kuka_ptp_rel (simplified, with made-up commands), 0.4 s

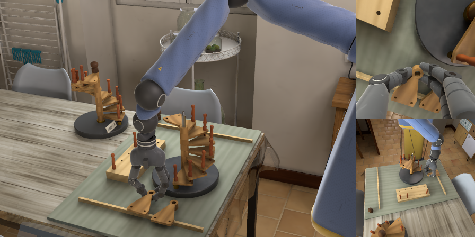R joints 108 -1 -127 96 -51 14 -28, 709 148 799, 0 1 -100, -83 -55 -1, 15, tips 0 -18 176, 15 19 178, -15 20 178. Torso joints 651. Base. Camera -166 1087 1735, 55 -69 -46, -79 -61 -3

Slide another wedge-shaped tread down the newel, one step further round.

PTP_REL {A1 3.53, A2 4.20, A3 4.14, A4 2.01, A5 -5.20, A6 2.97, A7 17.05}
GRIP(0.0)
SET_thumb({thumb_x 0.0, thumb_y 2.6, thumb_z -0.8})
SET_index({index_x 0.0, index_y -1.1, index_z -1.0})
SET_middle({middle_x 0.0, middle_y -1.1, middle_z 0.0})
